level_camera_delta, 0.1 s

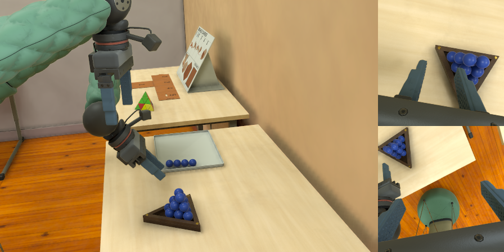R -154 271 822, 0 100 0, -12 0 -99, 110. L -108 520 1034, 64 77 9, 11 2 -99, 42. Camera 1389, -2 36 93, 100 6 0

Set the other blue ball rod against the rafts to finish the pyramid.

R501501499 L511500552499503516500
